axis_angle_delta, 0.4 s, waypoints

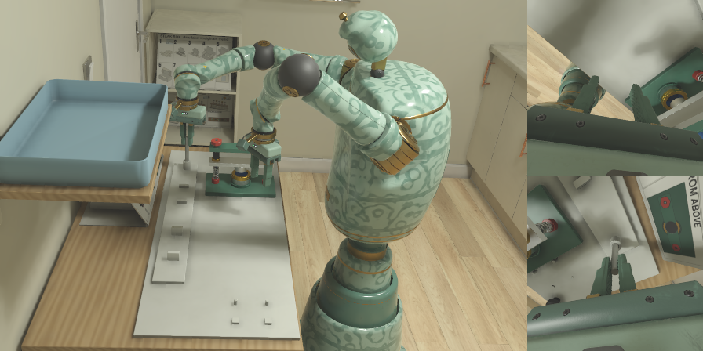R 585 -203 122, 0 0 -100, 97 -26 0, 11. L 361 53 143, -1 0 -100, 54 -84 0, 48. Base. Camera 474 1469 964, -7 -86 -50, -100 5 7

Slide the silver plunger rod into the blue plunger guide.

right position: -2.3 1.2 7.6; rotation: 0.25 0.95 -0.19 0.2; gripper: 0.0
base: 0.0 0.0 0.0
